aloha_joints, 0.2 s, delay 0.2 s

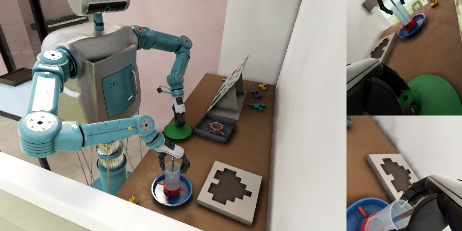R joints 78 51 -92 112 44 -54 52, 496 -175 132, 1 -1 -100, 92 39 1, 49, tips 15 14 124, 23 78 125, 6 79 125. L joints 65 64 -100 133 27 -45 47, 343 167 76, 0 0 -100, -73 68 0, 21, tips 15 -30 124, 21 -67 126, 4 -64 124. Torso joints 351. Base. Camera 767 -711 757, -38 74 -55, 88 47 3
[1.138, 1.109, -1.739, 2.315, 0.467, -0.781, 0.825, 0.22, 0.015, -0.030, 0.124, 0.021, -0.067, 0.126, 0.004, -0.064, 0.124, 1.353, 0.894, -1.606, 1.959, 0.766, -0.934, 0.904, 0.51, 0.015, 0.014, 0.124, 0.023, 0.078, 0.125, 0.006, 0.079, 0.125, 0.351, 0.000, 0.000, 0.000]

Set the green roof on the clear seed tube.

[1.342, 0.836, -1.655, 2.304, 0.700, -1.032, 0.902, 0.06, 0.017, -0.046, 0.119, 0.020, -0.055, 0.122, 0.004, -0.061, 0.123, 1.390, 0.899, -1.628, 1.971, 0.785, -0.936, 0.911, 0.57, 0.015, 0.011, 0.124, 0.024, 0.081, 0.125, 0.006, 0.082, 0.126, 0.351, 0.000, 0.000, 0.000]
